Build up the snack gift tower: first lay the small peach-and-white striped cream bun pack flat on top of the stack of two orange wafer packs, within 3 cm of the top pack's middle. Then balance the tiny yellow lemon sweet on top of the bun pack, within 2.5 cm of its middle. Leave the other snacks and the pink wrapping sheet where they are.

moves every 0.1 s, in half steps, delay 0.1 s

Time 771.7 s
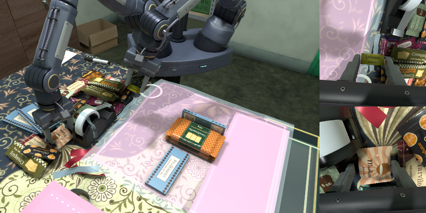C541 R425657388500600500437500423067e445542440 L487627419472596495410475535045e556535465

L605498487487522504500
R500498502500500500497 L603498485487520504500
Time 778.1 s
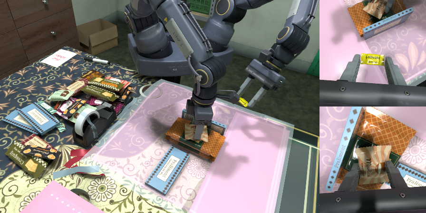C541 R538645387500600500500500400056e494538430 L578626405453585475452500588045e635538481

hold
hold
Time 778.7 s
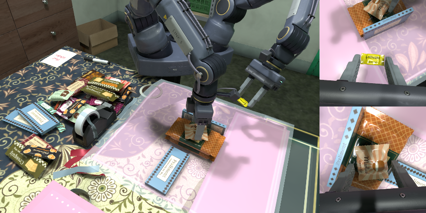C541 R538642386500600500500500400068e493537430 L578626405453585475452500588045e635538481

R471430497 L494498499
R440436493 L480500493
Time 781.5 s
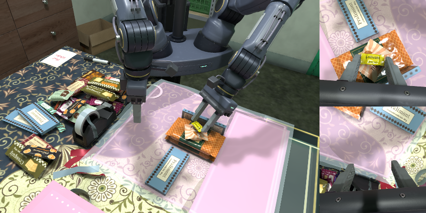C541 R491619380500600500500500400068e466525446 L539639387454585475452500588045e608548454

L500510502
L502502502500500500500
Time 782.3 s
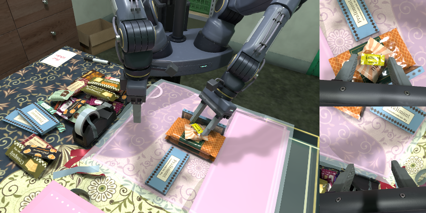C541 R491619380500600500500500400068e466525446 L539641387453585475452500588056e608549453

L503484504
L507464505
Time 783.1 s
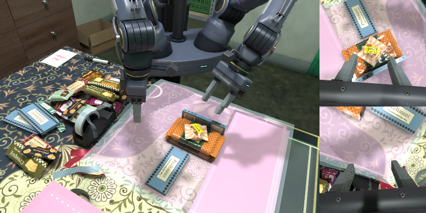C541 R491619380500600500500500400068e466525446 L547619391454585474452500588056e614538464

L509482506
L503494504
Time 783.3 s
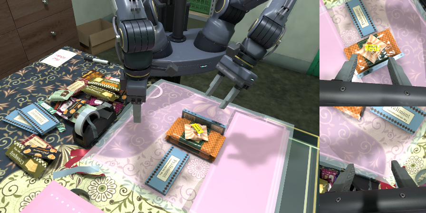C541 R491619380500600500500500400068e466525446 L549616392454585475452500588056e616536467

hold
L500498502
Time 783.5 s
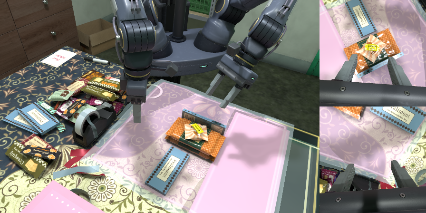C541 R491619380500600500500500400068e466525446 L549616392454585475452500588056e616536467

hold
hold
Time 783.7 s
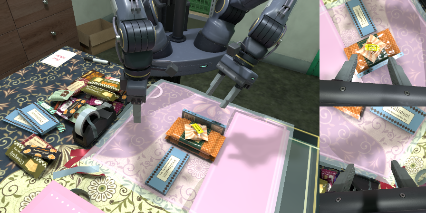C541 R491619380500600500500500400068e466525446 L549616392453585475452500588056e616536467

hold
L498498502
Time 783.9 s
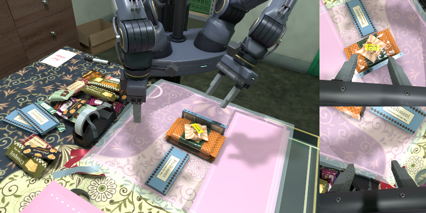C541 R491619380500600500500500400068e466525446 L549616392453585475452500588056e616536467

hold
hold
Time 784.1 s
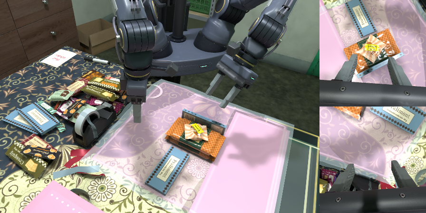C541 R491619380500600500500500400068e466525446 L548616392453585475452500588056e616536467

hold
hold
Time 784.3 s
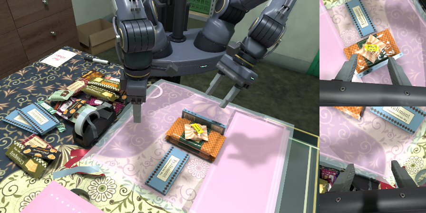C541 R491619380500600500500500400068e466525446 L548616392454585475452500588056e616535467

hold
hold
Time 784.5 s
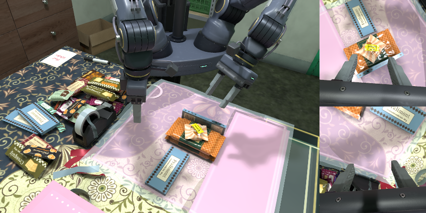C541 R491619380500600500500500400068e466525446 L548616392453585475452500588056e616535467

hold
hold
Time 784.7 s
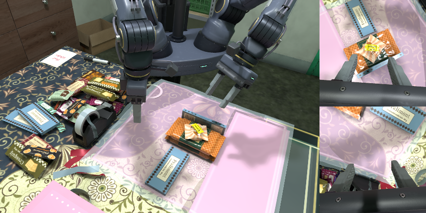C541 R491619380500600500500500400068e466525446 L548616392453585475452500588056e616536467

hold
hold
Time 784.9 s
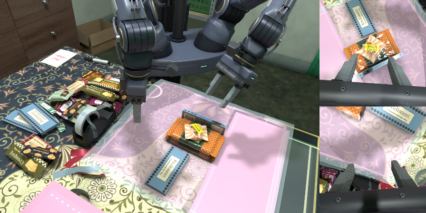C541 R491619380500600500500500400068e466525446 L548616392453585475452500588056e616536467

hold
hold
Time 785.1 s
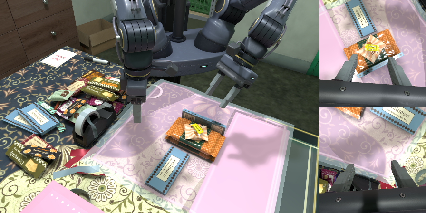C541 R491619380500600500500500400068e466525446 L548616392453585475452500588056e616536467

hold
hold
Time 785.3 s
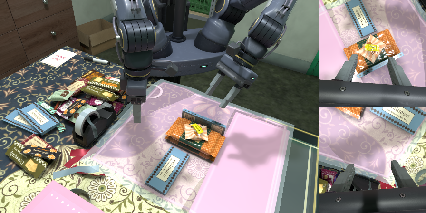C541 R491619380500600500500500400068e466525446 L548616392453585475452500588056e616536467

hold
hold
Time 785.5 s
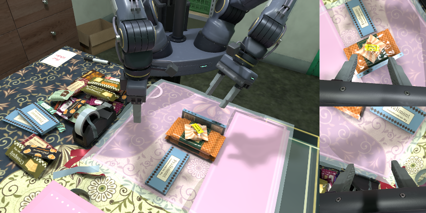C541 R491619380500600500500500400068e466525446 L548616392453585475452500588056e616536467

done
